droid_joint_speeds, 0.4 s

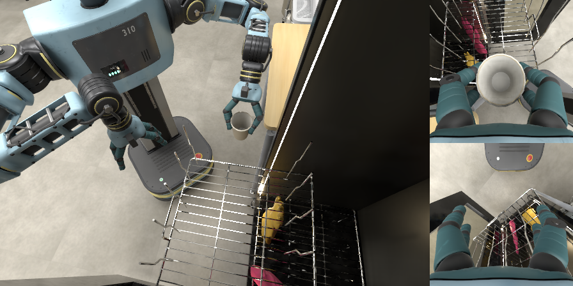R joints 86 42 -80 133 93 -98 1, 316 -97 241, 0 0 -100, 0 100 0, 112, tips 19 -66 131, 19 66 131, -19 66 131, -19 -66 131. L joints -9 65 4 139 75 -65 82, 407 192 214, 41 -50 -76, -78 -63 0, 48, tips 19 31 131, 19 -33 131, -19 -33 131, -19 33 131. Torso joints 541. Camera 696 -61 771, -44 24 -86, 56 83 -6

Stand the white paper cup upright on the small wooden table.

[0.00, 0.00, 0.00, -0.01, 0.00, 0.00, 0.00, 0.00, 0.000, 0.000, 0.000, 0.000, 0.000, 0.000, 0.000, 0.000, 0.000, 0.000, 0.000, 0.000, -0.52, -0.46, 0.96, -0.38, 0.49, -0.53, -1.03, 0.70, 0.000, 0.000, 0.000, 0.000, 0.000, 0.000, 0.000, 0.000, 0.000, 0.000, 0.000, 0.000, -0.001]
